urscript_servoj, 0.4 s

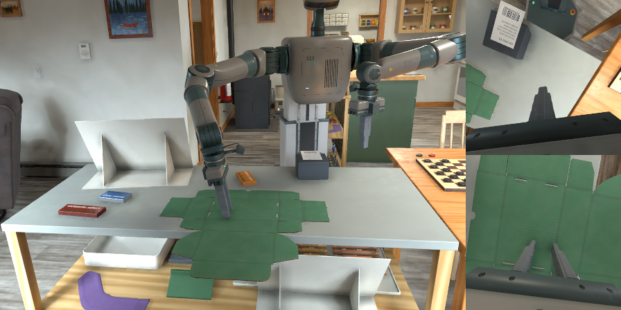R joints 86 51 -112 61 -69 63 -73, 688 -503 837, 4 17 -99, 97 -24 0, 43. L joints 98 20 -103 108 94 -78 107, 533 24 979, -1 0 -100, -34 94 0, 0. Torso joints 741. Base. Camera 1792 -595 1401, -94 10 -32, 12 99 -4
servoj([1.4955, 0.8954, -1.9522, 1.0578, -1.2101, 1.1070, -1.2747]) # right
rq_move(170) # right
servoj([1.7071, 0.3414, -1.7891, 1.8865, 1.6426, -1.3682, 1.8748]) # left
rq_move(255) # left
set_torso([0.741])
set_base([0.000, 0.000, 0.0000])

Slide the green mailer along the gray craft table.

servoj([1.5474, 0.8498, -2.0320, 1.1095, -1.3364, 1.1259, -1.1161]) # right
servoj([1.7048, 0.3368, -1.7894, 1.8843, 1.6409, -1.3678, 1.8771]) # left
set_base([0.000, 0.000, -0.0004])
